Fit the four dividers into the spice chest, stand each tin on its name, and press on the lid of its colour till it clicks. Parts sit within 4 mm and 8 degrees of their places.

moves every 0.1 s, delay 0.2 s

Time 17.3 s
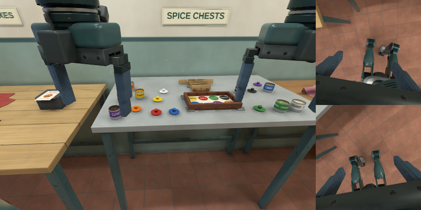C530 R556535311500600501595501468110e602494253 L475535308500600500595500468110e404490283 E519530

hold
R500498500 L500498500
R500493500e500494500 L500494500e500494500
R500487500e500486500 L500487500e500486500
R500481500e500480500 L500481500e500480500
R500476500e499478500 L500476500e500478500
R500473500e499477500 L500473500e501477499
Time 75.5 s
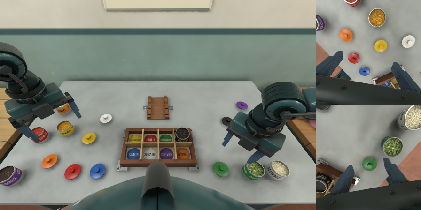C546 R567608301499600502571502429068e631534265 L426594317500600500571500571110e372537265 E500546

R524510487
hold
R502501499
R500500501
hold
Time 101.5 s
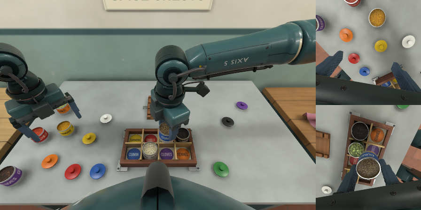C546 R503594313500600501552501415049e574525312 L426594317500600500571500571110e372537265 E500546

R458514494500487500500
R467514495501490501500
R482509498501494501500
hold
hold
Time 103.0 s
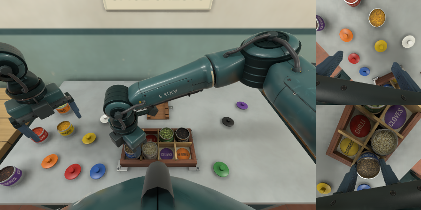C546 R480615310500600501571501429049e552538315 L426594317500600500571500571110e372537265 E500546

hold
R500501500499500500510
R500501500500500500509
hold
hold
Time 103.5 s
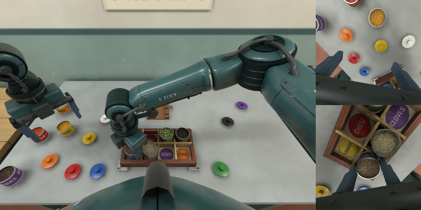C546 R480616310500600501571500429058e552538315 L426594317500600500571500571110e372537265 E500546

R500497500
R500485500
R503472502
R517468509
R534472518499500500474 L499501501500500500460
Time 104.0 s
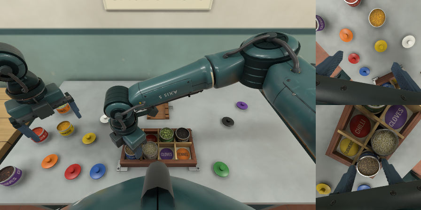C546 R480610310500600501571501429058e553535314 L426594317500600500571500571110e372537265 E500546

R546481523 L494506508500500500460
R550488525e548491494 L487512515500500500460
R550493525e547492491 L480518522
R550495526 L477522526
R550497525 L476525527
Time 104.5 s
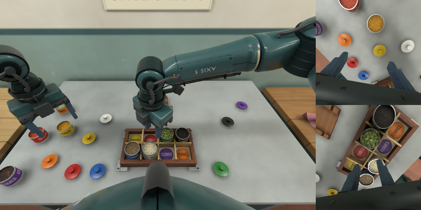C546 R503600321499600501571501429032e576529312 L421598323500600500571500571081e372538266 E500546

R550498525 L477525526
R550499526 L481523522
R551499526 L486520516
R550500526 L493512508
R550500526e527502483
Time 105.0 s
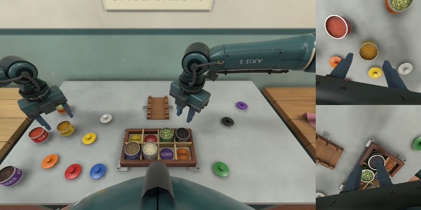C546 R530599335500600500571501429032e597530304 L411611335500600500571500571068e374541271 E500546

R551501526e524500483 L500500501
R551501526 L500500500
R551502526
R550502526
R550502526
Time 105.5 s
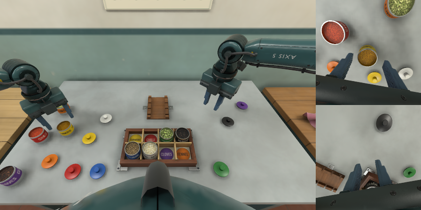C546 R557599348500600500571500429032e609531296 L410612336500600500571500571068e374541271 E500546

R551502526
R551503526
R550504526501500500500
R550505527
R549505526
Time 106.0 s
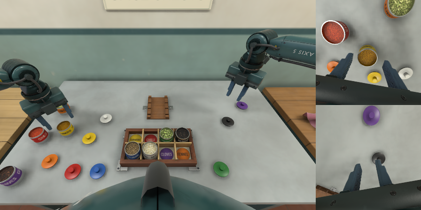C546 R584601362499600500571501429032e613535293 L410612336500600500571500571068e374541271 E500546

R543507522
R533507517
R517504510
R506502504
R500500501
